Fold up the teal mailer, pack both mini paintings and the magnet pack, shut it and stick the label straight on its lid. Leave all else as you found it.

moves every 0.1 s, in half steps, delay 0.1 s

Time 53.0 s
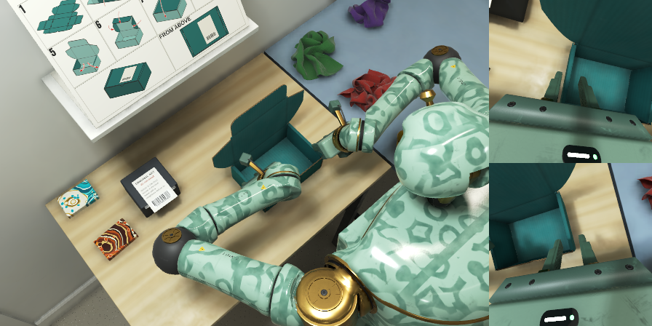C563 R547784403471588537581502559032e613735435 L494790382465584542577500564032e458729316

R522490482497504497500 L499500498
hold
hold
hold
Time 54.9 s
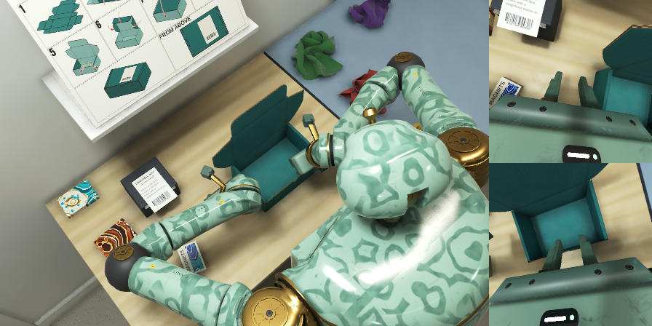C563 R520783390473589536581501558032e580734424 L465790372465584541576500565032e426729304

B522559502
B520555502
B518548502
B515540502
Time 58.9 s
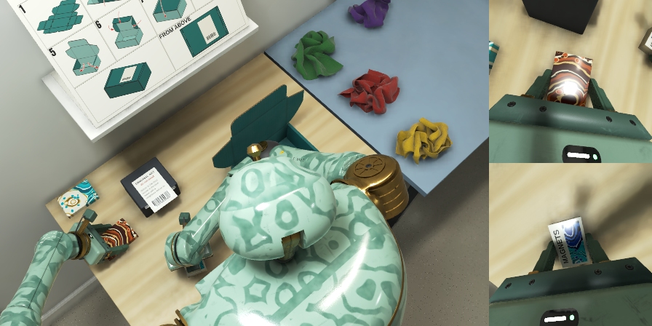C563 R455814334494598516593500536054e506755379 L402812351542582539568500427069e388731267

R500494500 L502498499
R500466500 L502470499e493476498
R500440500 L501440502
R501452498 L500450500
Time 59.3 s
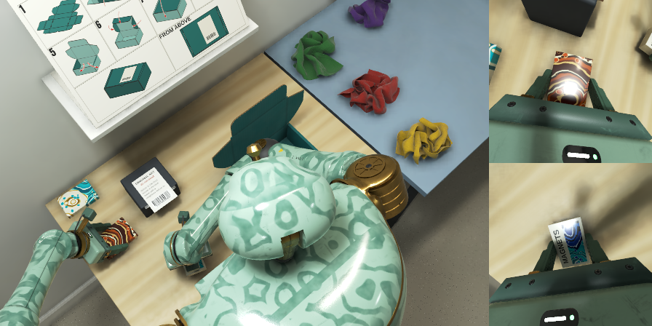C563 R455808334494598516593500536054e505751381 L402806351542582539568500427069e387726266

R501482498
R500498500 L500498500
hold
hold
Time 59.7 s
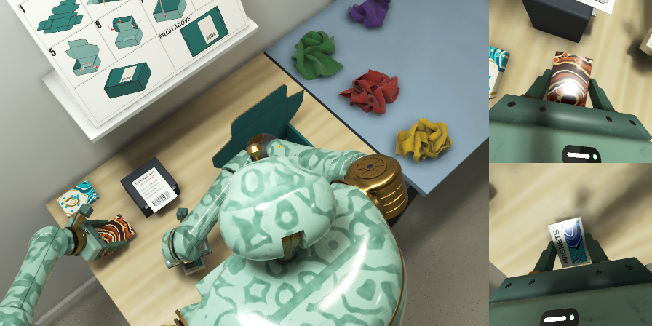C563 R455805334494598516593500536054e504750381 L403803351542582539568500427069e387725265

hold
R530480535500496500500
R561464570500490500500e556482576
R576458587502486499500e575476585
R580460586502486499500e582472579
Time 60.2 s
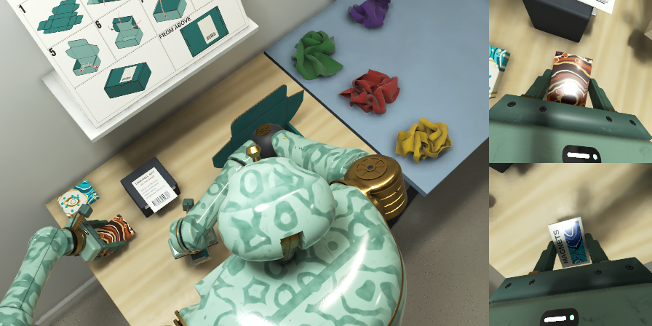C563 R463801343493598516592500540054e514746394 L403804351542582539568500427069e387725265

R577460585502486499500e591470575
R580464586501488498500e601470566
R580470588501488498500e612472554
R581474590501486498500e624474545
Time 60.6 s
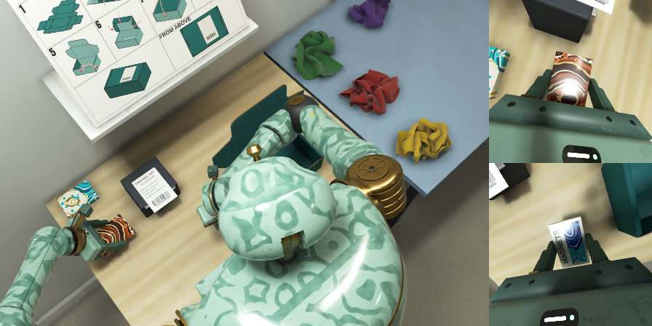C563 R479793361491598516587500549054e536741408 L402803351542582539568500427069e387725265

R581480590501486498500e635478531
R583488591502486499500
R584498589500486500500
R584502589499488498500
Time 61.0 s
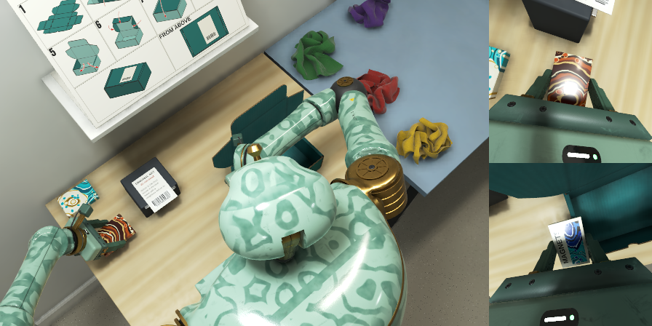C563 R496790381490598515581500558054e566736412 L402803351542582539568500427069e387725265

R583506589499488498500
R575508583500488500500
R548506553502492499500
R517502518
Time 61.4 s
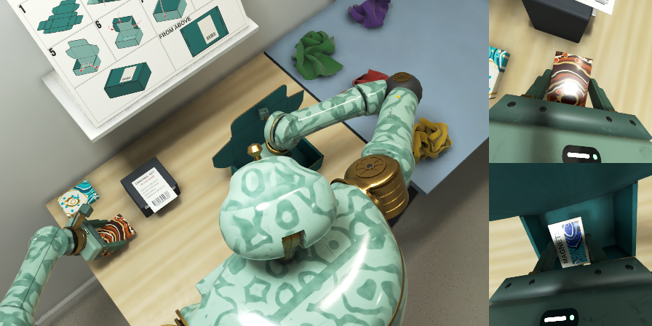C563 R512791399489599513576500564054e589728408 L403803351542582539568500427069e387725265

hold
hold
hold
hold
